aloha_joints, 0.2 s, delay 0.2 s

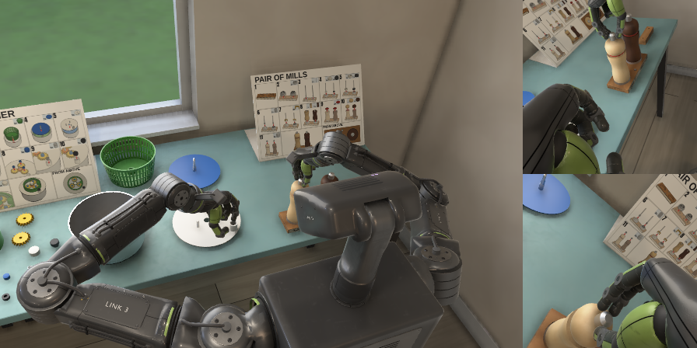R joints 70 38 -53 112 49 -99 56, 512 -153 185, 0 0 -100, 100 0 0, 17, tips 14 31 124, 23 62 125, 6 64 125, -9 40 59, -21 40 53. L joints 99 62 -87 123 108 -55 24, 371 104 218, -28 -28 -92, -71 70 0, 14, tips 18 -26 107, 17 -68 108, 6 -44 74, -10 -40 66, -22 -39 59. Torso joints 369. Base. Camera -336 341 1079, 68 -29 -67, -34 -94 6
[1.735, 1.077, -1.525, 2.155, 1.877, -0.955, 0.416, 0.15, 0.018, -0.026, 0.107, 0.017, -0.068, 0.108, 0.006, -0.044, 0.074, -0.010, -0.040, 0.066, -0.022, -0.039, 0.059, 1.216, 0.665, -0.932, 1.962, 0.855, -1.736, 0.986, 0.17, 0.014, 0.031, 0.124, 0.023, 0.062, 0.125, 0.006, 0.064, 0.125, -0.009, 0.040, 0.059, -0.021, 0.040, 0.053, 0.369, 0.000, 0.000, 0.000]

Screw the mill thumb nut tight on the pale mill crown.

[1.735, 1.077, -1.525, 2.155, 1.876, -0.955, 0.416, 0.15, 0.018, -0.026, 0.107, 0.017, -0.068, 0.108, 0.006, -0.044, 0.074, -0.010, -0.040, 0.066, -0.021, -0.039, 0.059, 1.184, 0.744, -0.871, 1.911, 1.074, -1.515, 0.534, 0.19, 0.015, 0.031, 0.124, 0.023, 0.063, 0.125, 0.006, 0.064, 0.125, -0.010, 0.040, 0.064, -0.022, 0.039, 0.058, 0.369, 0.000, 0.000, 0.000]
